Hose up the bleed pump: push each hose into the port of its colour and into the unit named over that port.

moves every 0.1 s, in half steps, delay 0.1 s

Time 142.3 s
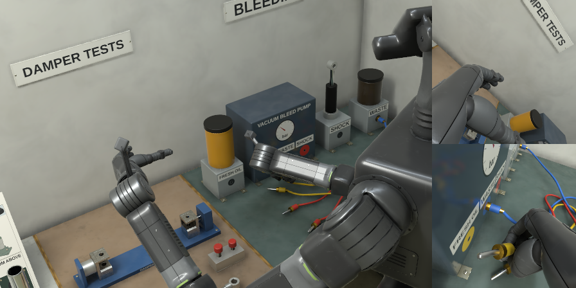C533 R525774612482592536588499548000t512558600i524528593m507546563r490543555l478542550e579731542 L442686529549517585587479454096t515512623i521394624m504394625r487393622l472396602e483718428

R503498494500492502500
R503500492500490502500
hold
hold
hold
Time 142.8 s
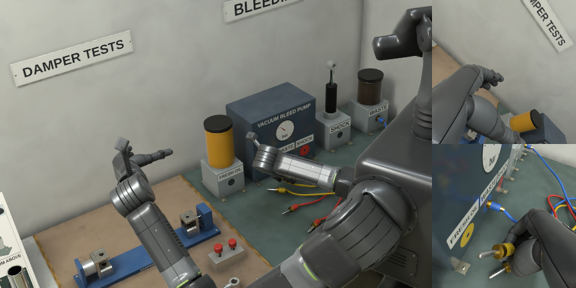C533 R525774611479591535585500552000t512558600i524528593m507546563r490543555l478542550e582733541 L442686528549517585587479454096t515512623i521394624m504394625r487393622l472396602e483718427

hold
hold
hold
hold
hold
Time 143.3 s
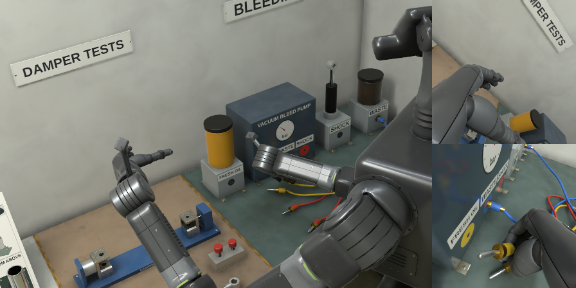C533 R525774611479591535585500552000t512558600i524528593m507546563r490543555l478542550e582733541 L442686529549517585587479454096t515512623i521394624m504394625r487393622l472396602e483718428

hold
hold
hold
hold
hold
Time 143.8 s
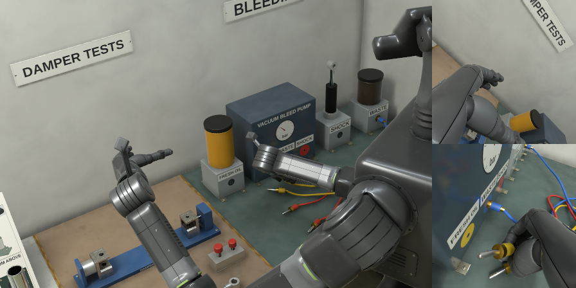C533 R525774611479591535585500552000t512558600i524528593m507546563r490543555l478542550e582733541 L442686529549517585587479454096t515512623i521394624m504394625r487393622l472396602e483718428

hold
hold
hold
hold
R502498498
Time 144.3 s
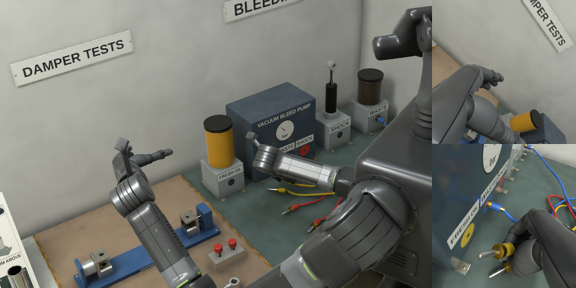C533 R525774611479591535585500552000t512558600i524528593m507546563r490543555l478542550e582733541 L442686529549517585587479454096t515512623i521394624m504394625r487393622l472396602e483718428

R502498498500498500500
R503498494500494500500
R503498490498484502500
R504500484498474502500
R504500480498464504500e559518509
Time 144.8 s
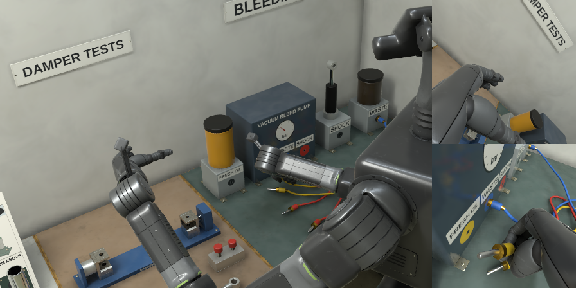C533 R525774609475592532580501560000t512558600i524528593m507546563r490543555l478542550e586735540 L442686529549517585587479454096t515512623i521394624m504394625r487393622l472396602e483718428

R503502474498458504500e574512525
R503500474496456503500e575508527
R503502474496456503500
R503500474496456503500
R503500474496456502500
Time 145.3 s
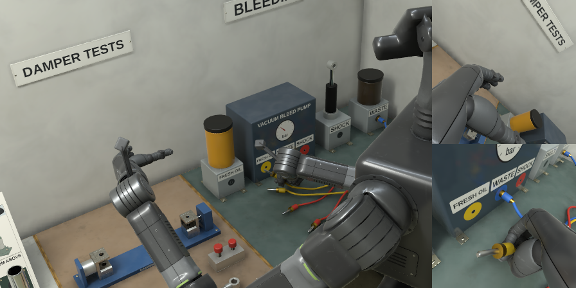C533 R525775603464592518554505584000t512558600i524528593m507546563r490543555l478542550e602738544 L442686529549517585587479454096t515512623i521394624m504394625r487393622l472396602e483718428

R501500474496454502500
R501500474494454501500
R501500474494456501500
R501500476496458502500e547488524
R501500478496460502500
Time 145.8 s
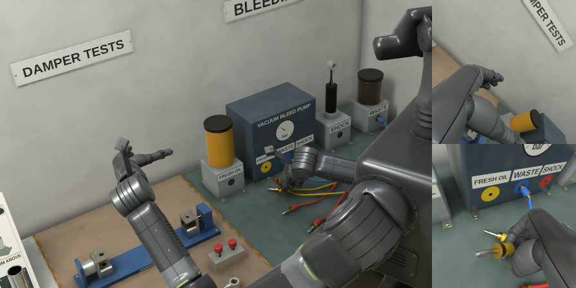C533 R525775596460592500520509598000t512558600i524528593m507546563r490543555l478542550e614737547 L442686529549517585587479454096t515512623i521394624m504394625r487393622l472396602e483718428

R500498482496464502500
R502498486496476500500
R501498492498486500500
R500498496
hold
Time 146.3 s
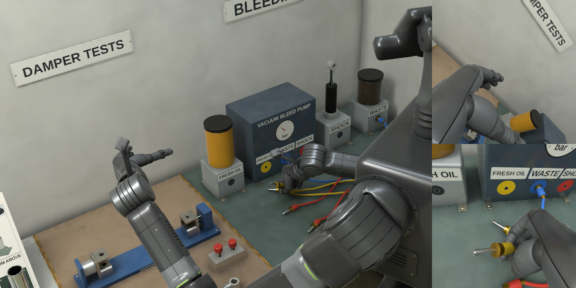C533 R525776593461592491502511599000t512558600i524528593m507546563r490543555l478542550e619735550 L442686529549517585587479454096t515512623i521394624m504394625r487393622l472396602e483718428

hold
R502498498
hold
hold
hold
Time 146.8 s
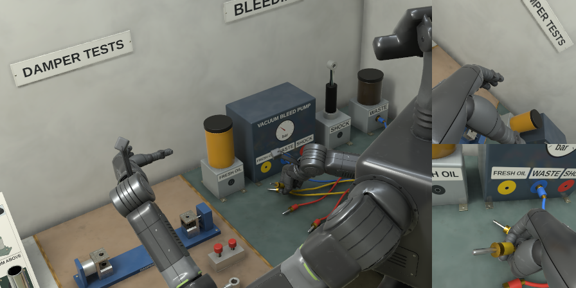C533 R525776593461592491502511599000t512558600i524528593m507546563r490543555l478542550e619735550 L442686529549517585587479454096t515512623i521394624m504394625r487393622l472396602e483718428

hold
hold
hold
hold
hold
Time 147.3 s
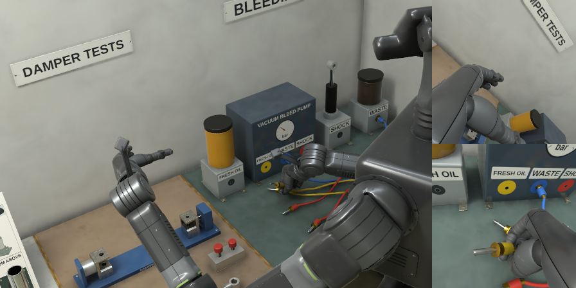C533 R525776593461592491502511599000t512558600i524528593m507546563r490543555l478542550e619735550 L442686529549517585587479454096t515512623i521394624m504394625r487393622l472396602e483718428

hold
hold
hold
hold
hold
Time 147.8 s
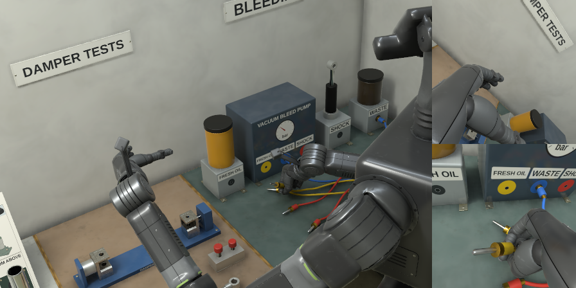C533 R525776593461592491502511599000t512558600i524528593m507546563r490543555l478542550e619735550 L442686529549517585587479454096t515512623i521394624m504394625r487393622l472396602e483718428

R502500498
R502504498
R502512498
R500520498
R500526498
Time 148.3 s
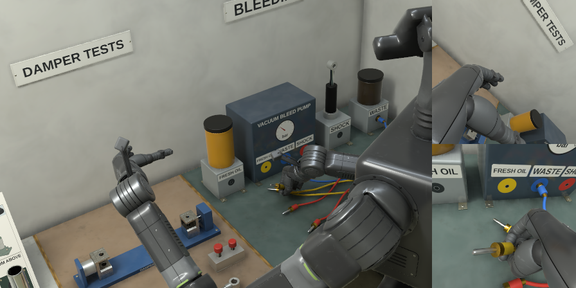C533 R525778593461592491502511599000t512558600i524528593m507546563r490543555l478542550e619735550 L442686529549517585587479454096t515512623i521394624m504394625r487393622l472396602e483718428

R502528500
R502520500
R502512500
hold
hold
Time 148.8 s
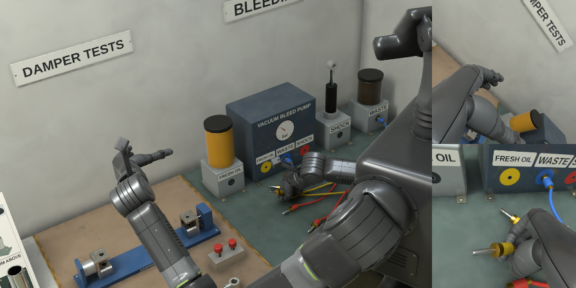C533 R525783593461592491502511599000t512558600i524528593m507546563r490543555l478542550e619736548 L442686529549517585587479454096t515512623i521394624m504394625r487393622l472396602e483718428

hold
hold
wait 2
Rt510513487i500501501r500500501
Rt508501496i498513508m500498503r500499503l500499501
Rt504482504i494533514m500498508r500498508l501498505
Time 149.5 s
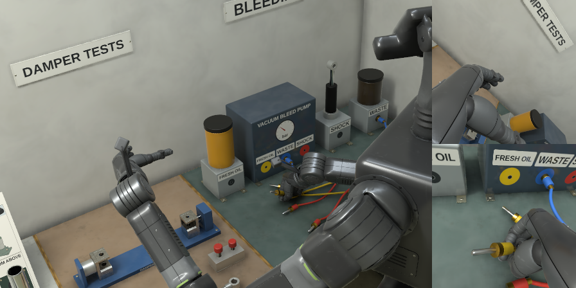C533 R525783593461592491502511599000t512557601i524529593m507546563r490542556l478542551e619736548 L442686529549517585587479454096t515512623i521394624m504394625r487393622l472396602e483718428

Rt505466506i493542516m500497510r500498509l502497507
Rt504463505i492543516m499499508l501498507
Rt508469500i495534508r500499503
Rt505483499i499511500m500500503r500500501
Rt502497499i499504500r500500501l500500501
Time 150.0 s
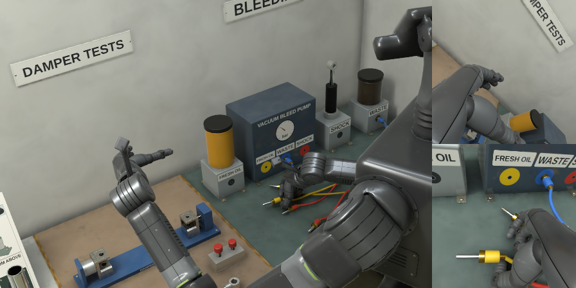C533 R525782593461592491502511599028t518516607i516575607m506544572r490540566l479539559e619736548 L442686529549517585587479454096t515512623i521394624m504394625r487393622l472396602e483718428

Rt499504499
Rt499506499
Rt499504500i500499501
hold
Ri500498501
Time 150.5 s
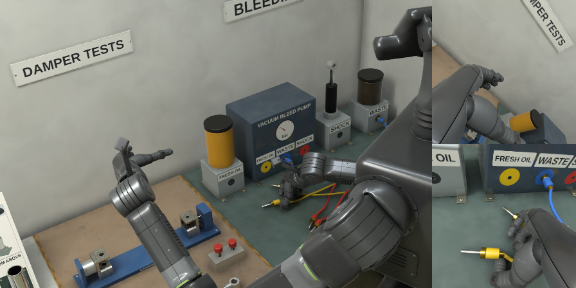C533 R525783593461592491502511599023t517521606i516575607m507543574r490540566l479539560e619736548 L442686529549517585587479454096t515512623i521394624m504394625r487393622l472396602e483718428

hold
Ri500498500
Ri500498500
hold
hold
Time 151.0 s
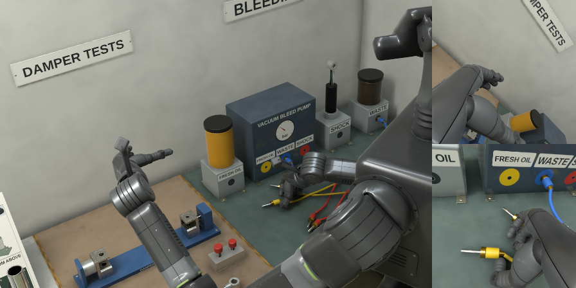C533 R525782593461592491502511599021t517522606i517573608m507543574r490540566l479539560e619736548 L442686529549517585587479454096t515512623i521394624m504394625r487393622l472396602e483718428

hold
Ri500499500
hold
hold
Ri500499500
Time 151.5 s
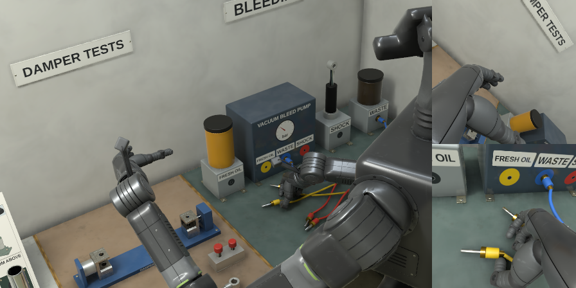C533 R525783593461592491502511599021t517522606i517572608m507543574r490540566l479539560e619736548 L442686529549517585587479454096t515512623i521394624m504394625r487393622l472396602e483718428

hold
hold
hold
hold
hold
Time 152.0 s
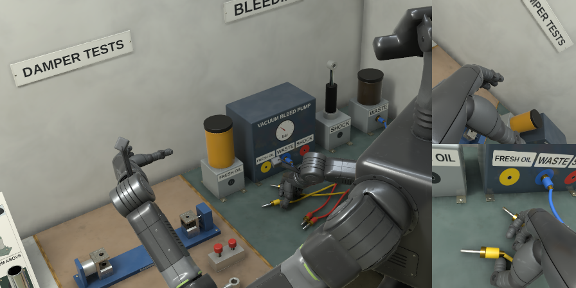C533 R525783593461592491502511599021t517522606i517572607m507543574r490540566l479539560e619736548 L442686529549517585587479454096t515512623i521394624m504394625r487393622l472396602e483718428

hold
hold
hold
hold
hold
